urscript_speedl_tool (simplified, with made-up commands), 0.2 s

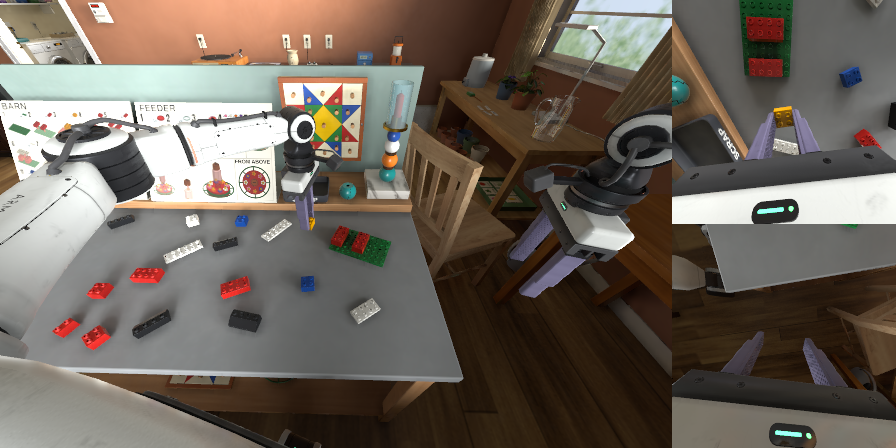R 356 366 255, 0 100 0, 31 0 95, 73. L -80 435 470, 0 100 -1, -23 -1 -97, 30. Base. Head 17 44. Camera 513, 0 69 72, 100 0 0

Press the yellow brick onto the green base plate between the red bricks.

right: speedl(in_tool([0.000, 0.000, 0.000, 0.00, 0.00, 0.00]), a=5)
right: rq_move(109)
left: speedl(in_tool([0.263, -0.068, 0.017, 0.01, -0.04, 0.39]), a=5)
left: rq_move(214)
set_base([0.000, 0.000, 0.00])
set_head([0.00, 0.00])
